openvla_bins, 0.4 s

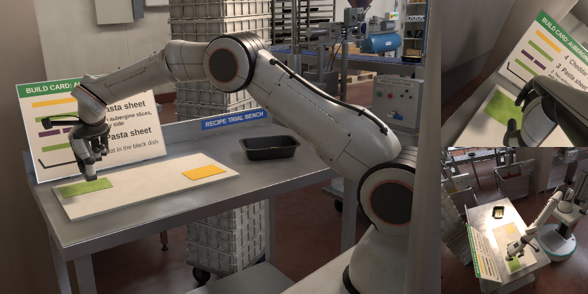R -376 85 1216, 4 94 34, -48 -28 83, 21, tips 24 37 155, 24 96 156, 9 62 105, -14 57 94, -30 56 85. Camera 1387, -5 -95 -31

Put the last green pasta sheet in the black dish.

129 151 137 130 126 127 40 128 128 128 128 128 128 128 128 128 128 128 128 128 128 128
